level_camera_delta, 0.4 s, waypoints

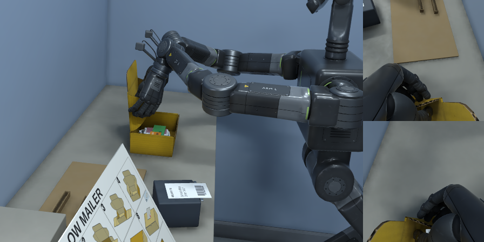R -108 517 1593, -58 76 -29, 17 46 87, 19, tips 14 32 124, 21 64 125, 4 67 126, -13 69 122, -28 69 109. L -120 517 1402, -54 76 36, -6 -46 89, 13, tips 14 -35 123, 21 -61 125, 5 -65 125, -12 -67 121, -27 -71 109. Base. Camera 1502, 3 37 93, 100 -8 0

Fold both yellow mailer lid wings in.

R500500499500500500486t502514496i500493498m500495498r500496499l500499500 L502500501501500500494t501494499i500504499m499504500r500502500l500500500 B500500500
